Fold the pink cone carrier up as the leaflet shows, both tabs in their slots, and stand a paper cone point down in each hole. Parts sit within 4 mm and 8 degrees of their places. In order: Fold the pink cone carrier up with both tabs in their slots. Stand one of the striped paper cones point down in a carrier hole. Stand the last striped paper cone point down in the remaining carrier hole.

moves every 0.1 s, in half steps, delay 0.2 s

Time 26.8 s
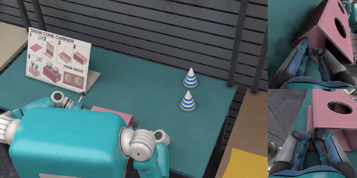C547 R470879526412532535547563562000t500493622i507500623m500507622r492500622e511870436 L429879558585544469541410485000t500487612i518500631m500485629r482500631e327845530

hold
R499502498t500511494i481500488m501483489r519500487 L499496498m500504499
R499498498t500499500i499500500m500499500r501500500 L499488498
Rt500499500i501500500m500501500r498500500 L496482501m500504499
Rt500498500i503500500m500502500r497500500 L492480503m500493502
Rt500497499i503500499m500503499r497500499 L489482504m500489502
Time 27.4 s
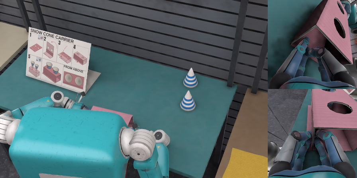C547 R470879526412532535547563562002t500492623i508500623m500508623r492500623e511870436 L429878558584544469541410485000t500486612i518500631m500483629r482500631e327845530

R504498499t500494500i506500500m500506500r494500500 L483484506m500489502
R519496493t500493500i507500500m500507500r494500500 L473484508t500497499m500497501
R535492485t500496500i505500500 L464482511t500496499m500503500
R542486481t500499500i502500500m500503500e516492486 L460478512t500496500m500506499
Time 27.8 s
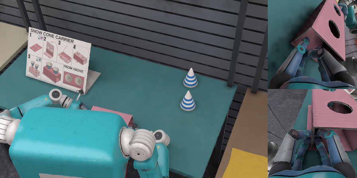C547 R470879526412532535547563562010t500488622i512500623m500511622r488500622e511870436 L427875559585544470541410485000t500484610i518500631m500475631r482500631e324843530

R546476479t500500501r500500501e519490487 L461470514t500496499
R546454481e528488490 L462454512t500497499m500498501
R544434482e536488493 L465436510499498498500t500498499m500498501
R531418485e537490503 L475426507490494491500
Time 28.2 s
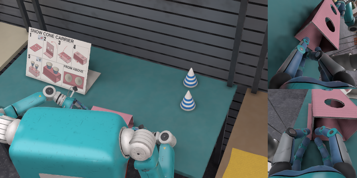C547 R478876522412532535547563562019t500484623i516500623m500516623r483500623e515868433 L418870562585544470541410485000t500480610i518500631m500476631r482500631e319840530

R514410493e535492515 L488420502480488480500m500502500
R505406496e535492526 L501420497476484475500
R503406497e535492532 L511420494478484474500m500502500
R501406497e538492539 L520420491478484474500t500499499
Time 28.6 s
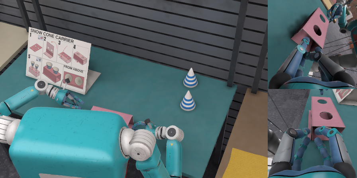C547 R485860520412532535547562562019t500484623i516500623m500517623r484500624e523866433 L413855564589535471535407493000t500479610i518500631m500471632r482500631e313836528

R501408497e540490545 L523426487476484475500
R499424498 L521440488476482475500m500506499
R499446498 L516458492478484476500m500505499
R499470498 L509476495486490484500m500503500
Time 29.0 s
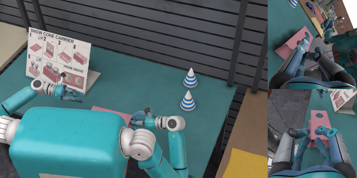C547 R486840520412532535548562562019t500484623i516500623m500517623r484500624e531864441 L417838562597514478517402513000t500479610i518500631m500470633r482500631e312838525

Lm500503499
hold
Lm500503500
Rt500499500m500500501r499500500 Lm500503500
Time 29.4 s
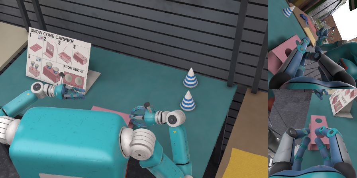C547 R486833520412532535548562562019t500484623i516500623m500517623r484500624e535862446 L420832561599500485504403525000t500479610i518500631m500472632r482500631e312842521

Rt500492502i511500504m500508503r489500503
Rt500474506i535500506m500526506r466500505
Rt500458503i564500494m500544503r438500495
Rt500457498i564500484m500546497r439500487
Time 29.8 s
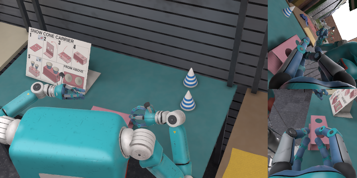C547 R486833520412532535548562562023t500482624i518500624m500518624r482500624e535863446 L420833561599500485504403525000t500479610i518500631m500472632r482500631e312842521

Rt500469494i542500484m500533494
Rm500517495r475500485
Ri510500492r486500490
Ri507500494 Lt500499499
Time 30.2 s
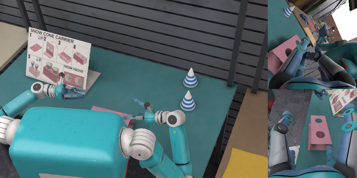C547 R486833520412532535548562562119t500434626i585500617m500566626r418500619e535863446 L420833561599500485504403525000t500480610i518500631m500472632r482500631e312842521

Lt500498498m500505499
Lt500508506i509500501m500497500r492500501
Lt500533518i527500501m500478500r474500501
Lt500560520i544500496m500465496r458500496
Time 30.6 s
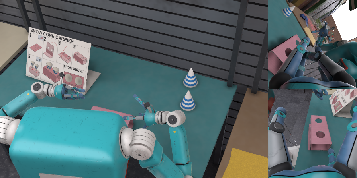C547 R486833520412532535548562562126t500427623i595500609m500572623r404500609e535863446 L420833561599500485504403525000t500480610i518500631m500473632r482500631e312842521

Lt500579507i541500493m500462493r460500494
Lt500563495i532500491m500471491r467500491
hold
Lt500513495
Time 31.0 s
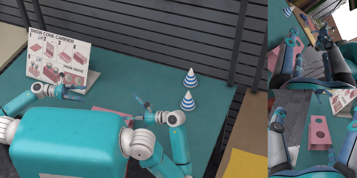C547 R486833520412532535548562562126t500427623i596500608m500572623r404500608e535863446 L420833561599500485504403525080t500539632i554500630m500445630r447500630e312842521

Lt500503498
R503498501497500499500t500505500m500496500 Lt500496499i497500499m500499497r503500499
R518496515493510492500t500513500m500488500 Lt500488500i489500500m500508497r512500500
R534496530489522483500t500512500 Lt500488500i489500500r512500500
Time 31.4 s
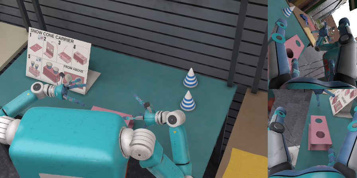C547 R486833520412532535548562562126t500427623i596500608m500572623r404500608e535863446 L420833561599500485504403525126t500574623i572500623m500431626r428500623e312842521

R552496545488526479500t500510500m500490499 Lt500491500i496500500m500506498r504500500
R563496556485526478500t500506500m500490500 Lt500499500i496500500r503500500
R569498560485528478500t500505500m500489500 Lt500501500m500502500
R569498560485528478500t500505500m500489500 Lt500499500
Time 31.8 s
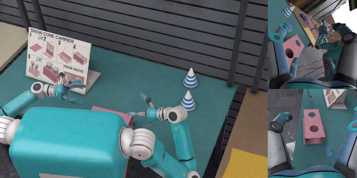C547 R493833526421544543561561551105t500441623i596500608m500560623r404500608e542858450 L420833561599500485504403524108t500561623i561500624m500440624r440500624e312842521

R569496560485526478500t500506500m500491500 Lt500499500i497500500m500503500r503500500
R569496562485526478500t500507500m500496500e535460549 Lt500490501i485500501m500515501r515500501
R569498562487528477500t500508500m500497500 Lt500497500i496500500m500504500r504500500
R568500563487528477500t500499500i499500501m500494499 Lt500501499i504500499m500496499r496500499
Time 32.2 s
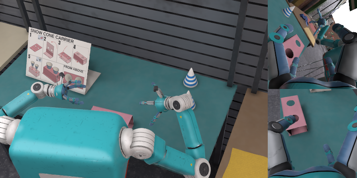C547 R508833539439561551579554530086t500448623i596500608m500547623r404500608e552849460 L420833561599500485504403524105t500560623i558500624m500442624r442500624e312842521

R569500562485528478500t500508499i496500503m500480496r502500502 Lt500504499
R569502560486528479500t500502500i501500500m500501500r501500500
R567506561487528477500t500502500i501500499m500501501
R567510561487526477500m500509501r498500498
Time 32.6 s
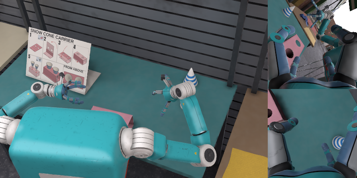C547 R524833553461575554591541508071t500454623i595500609m500538622r404500609e559840470 L420833561599500485504403524101t500558623i556500623m500444623r444500623e312842521

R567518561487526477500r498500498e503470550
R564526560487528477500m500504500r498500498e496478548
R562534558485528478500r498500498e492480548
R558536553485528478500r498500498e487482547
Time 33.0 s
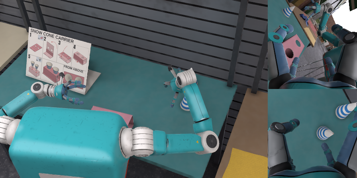C547 R540837566485585551596526485073t500456623i596500609m500542623r406500611e561831480 L420833561599500485504403525104t500559623i558500623m500442623r442500623e312842521

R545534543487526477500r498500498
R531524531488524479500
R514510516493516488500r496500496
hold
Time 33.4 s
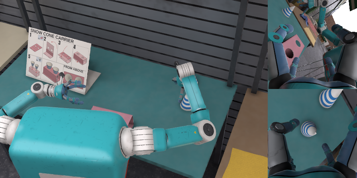C547 R553844577509590542593507464075t500456623i596500609m500544623r408500612e559827490 L420833561599500485504403524104t500559623i558500623m500442623r442500623e312842521

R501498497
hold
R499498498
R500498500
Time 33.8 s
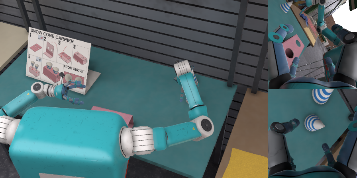C547 R555846579517591538590501457075t500456623i596500609m500544623r408500612e558826494 L420833561599500485504403525104t500559623i558500623m500442623r442500623e312842521

R514498510501502497500
R527498522501504497500
R541496532502504499500
R549496535504504499500
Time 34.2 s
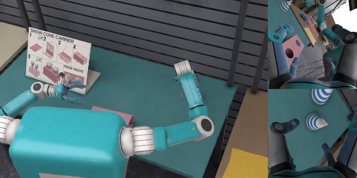C547 R556846580518591538590500457075t500456623i596500609m500544623r408500612e558826494 L420833561599500485504403525104t500559623i558500623m500442623r442500623e312842521

R543496531504504499500
R530498523502504499500
R515496512
R505496502
